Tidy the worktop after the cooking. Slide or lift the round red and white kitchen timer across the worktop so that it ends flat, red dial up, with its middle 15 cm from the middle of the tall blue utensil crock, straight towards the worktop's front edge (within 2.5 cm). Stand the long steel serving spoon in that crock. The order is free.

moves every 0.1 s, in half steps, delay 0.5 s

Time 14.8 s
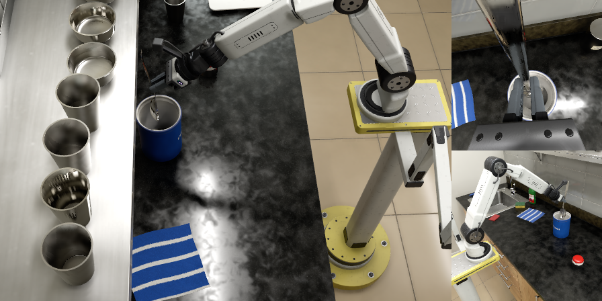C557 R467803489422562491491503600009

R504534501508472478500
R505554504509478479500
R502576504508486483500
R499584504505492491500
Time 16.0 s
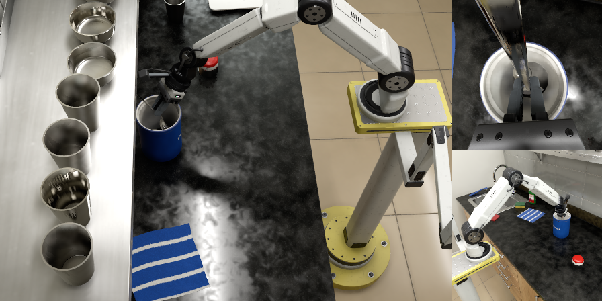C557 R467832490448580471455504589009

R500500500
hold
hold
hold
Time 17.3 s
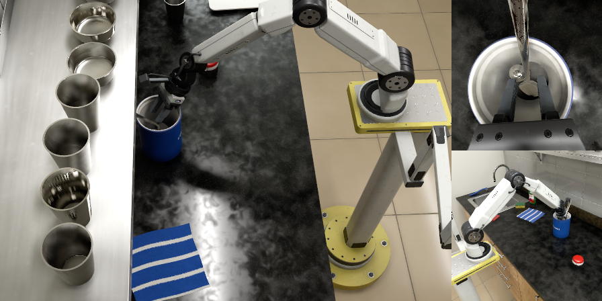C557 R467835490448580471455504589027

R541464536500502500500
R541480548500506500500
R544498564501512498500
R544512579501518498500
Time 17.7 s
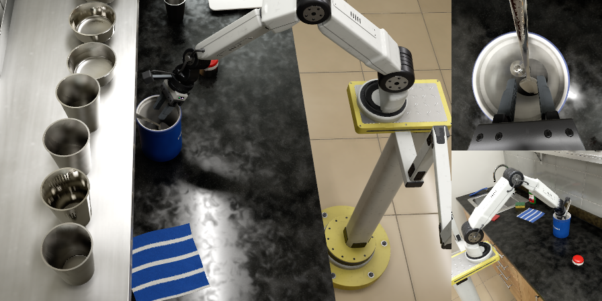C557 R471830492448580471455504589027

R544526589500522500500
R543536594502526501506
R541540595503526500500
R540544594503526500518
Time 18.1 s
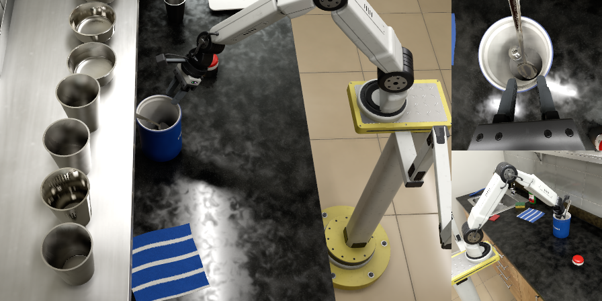C557 R481824503447580473460504591027

R540546594501528498500
R540548594501528498515
R537548594503526500500
R535548590503526500500
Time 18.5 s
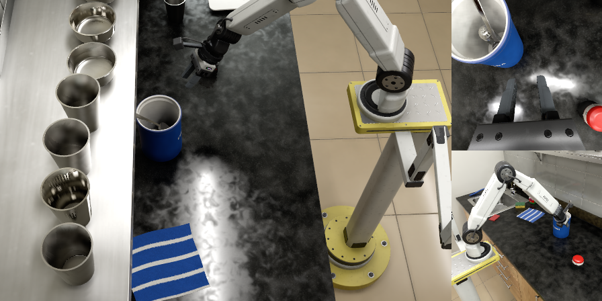C557 R490831523443580484476503597033

R531542582503524500500
R527536571503520500500
R521528553503514500500
R514520537500510500500
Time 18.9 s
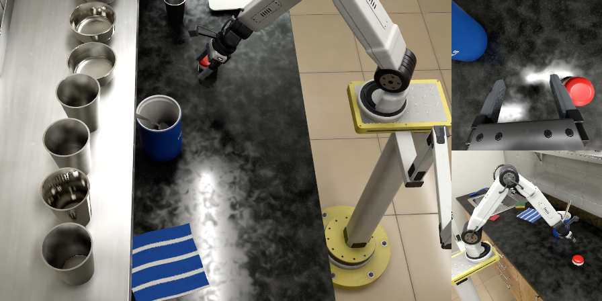C557 R498840540441581495494502600066

R506508518500506500500
R501502506
hold
hold
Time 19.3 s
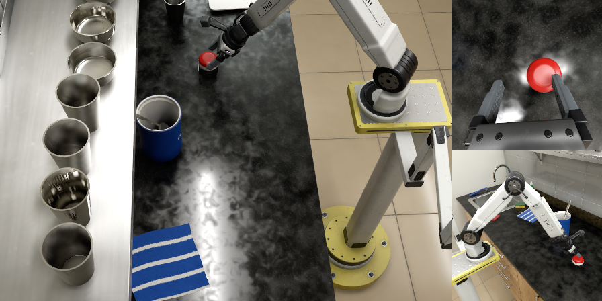C557 R504848557441581505510500600066

R494518501
R489536501
R484552500
R483556502
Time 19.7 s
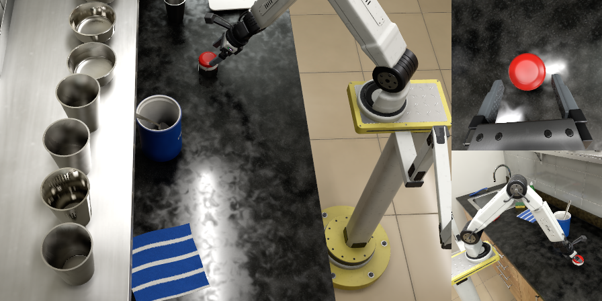C557 R506850560442581508514500599066

R487550503
R490538502
R492526501
R494516501
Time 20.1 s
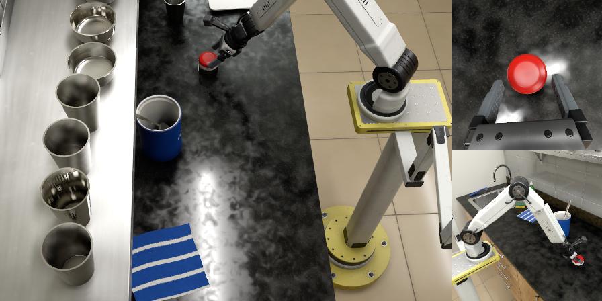C557 R504855560442581508513500599066

R498508499
hold
hold
R500500500500500500460
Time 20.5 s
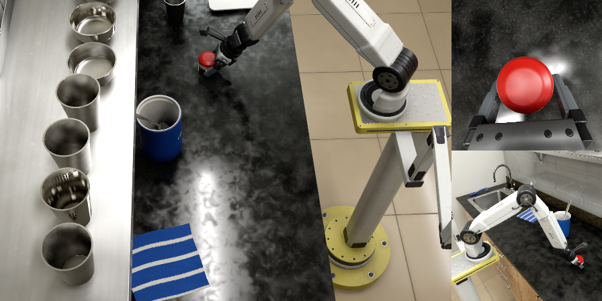C557 R501865561442581508513500599066

R500500500500500500460
R500500500500500500460
R500500500500500500490
R500498500500500500490
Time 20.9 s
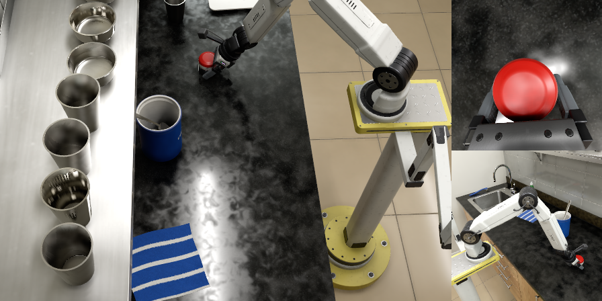C557 R501867561442581508513500599066

R500486500500500500490
R500470497
R501464493
R501464493
R499476494
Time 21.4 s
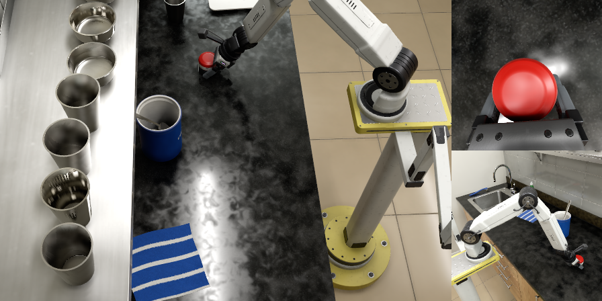C557 R501867561442581508513500599061

hold
hold
hold
R502496478502492501500
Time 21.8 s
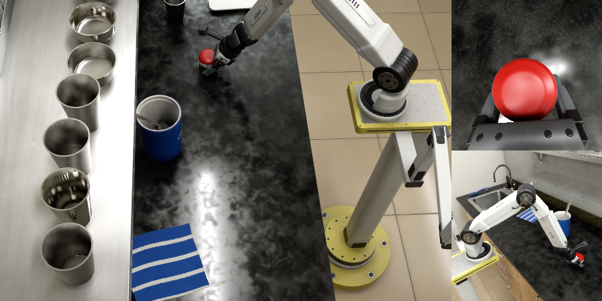C557 R501861560442581508513500599061

R504494454502482501500
R505490430500474500500
R505488414500468500500
R506488404499464502500
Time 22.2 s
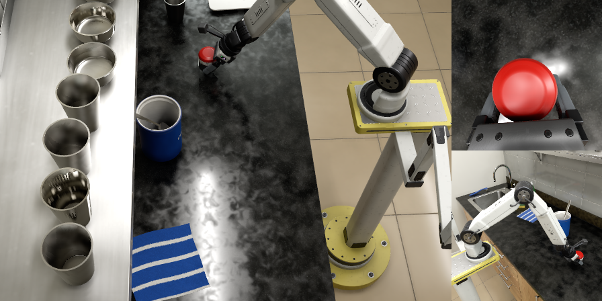C557 R501859559442581508513500599061

R507490400499462502500
R509492397500462500500
R509494397500462500500
R508496398500462500500
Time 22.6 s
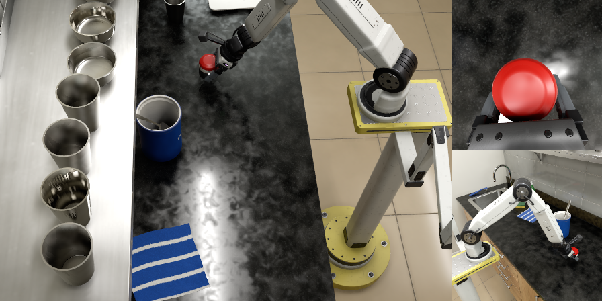C557 R502857546441581498496499600061

R511500398498464499500
R509508397500468500500
R511516398500474500500
R508526411499484502500
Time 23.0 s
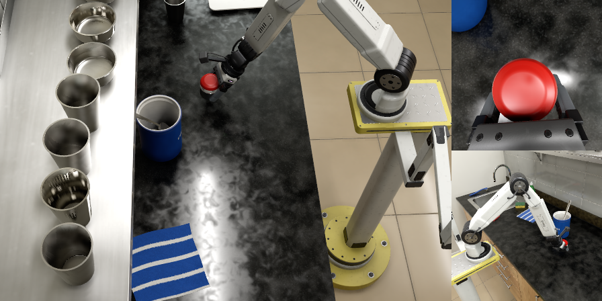C557 R503855524443580482468499595061

R505532430
R504534454
R503532477
R500524490
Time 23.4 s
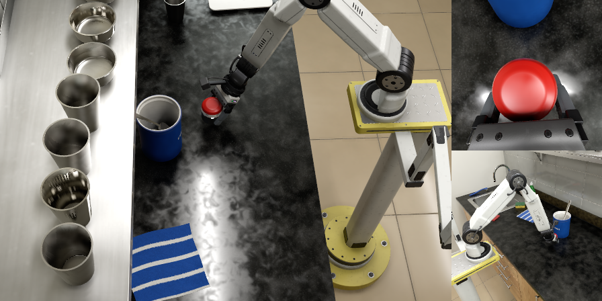C557 R505857502450581469447499585061

R500516497
R500508500
R500502500
hold
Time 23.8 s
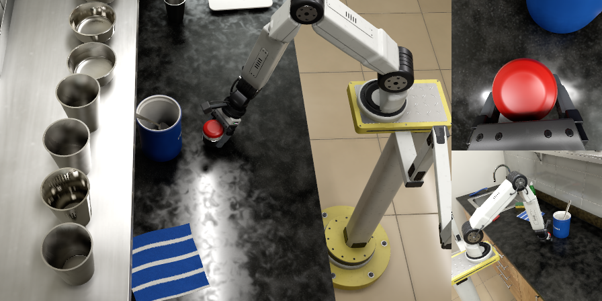C557 R506864491450580467445500583061

hold
R500502500500500500510
hold
hold
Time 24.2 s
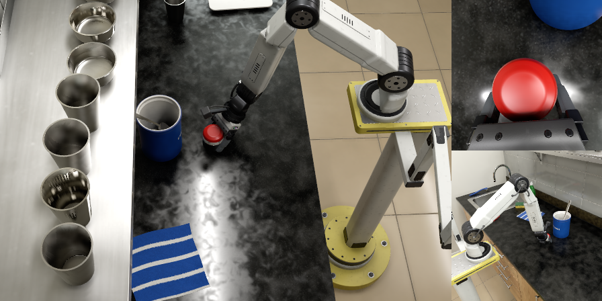C557 R506866491450580467445500583061

hold
R502490501
R505474504
R508456506
R512444507
R517438511
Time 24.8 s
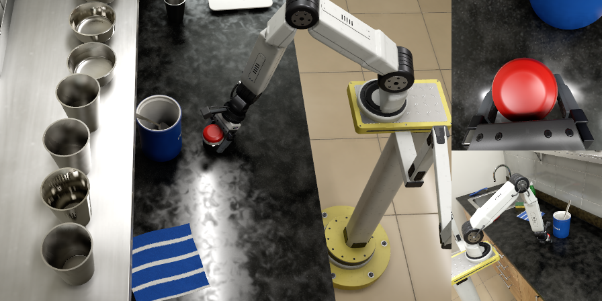C557 R506867491450580467445500583068

R521440515
R532448521
R543456527
R546464532
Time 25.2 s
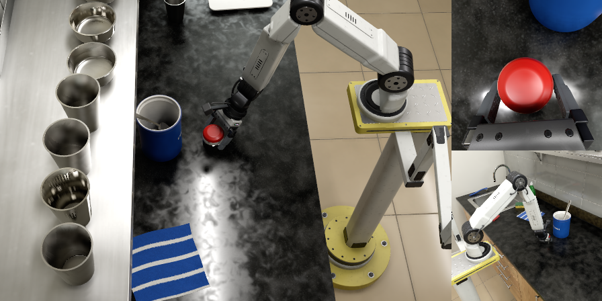C557 R507860491450580467445500583068

R541472528
R530482520
R514492509
hold
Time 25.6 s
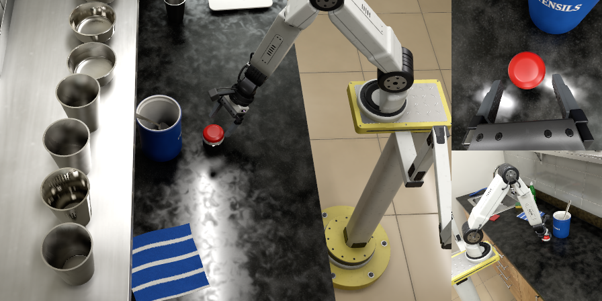C557 R513848495450580467445500583068

hold
hold
hold
hold
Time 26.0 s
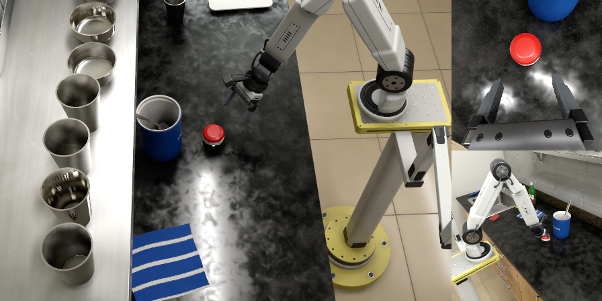C557 R521843500450580467445500583068

hold
hold
hold
hold
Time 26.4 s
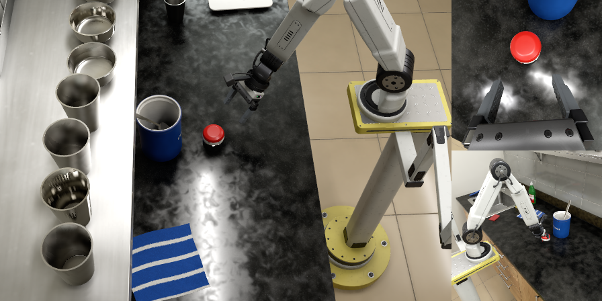C557 R521843500450580467445500583068

hold
hold
hold
hold
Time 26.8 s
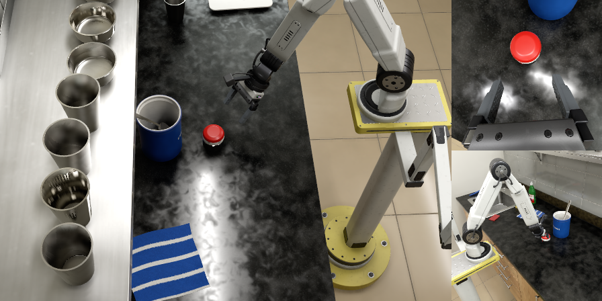C557 R521843500450580467445500583068

done
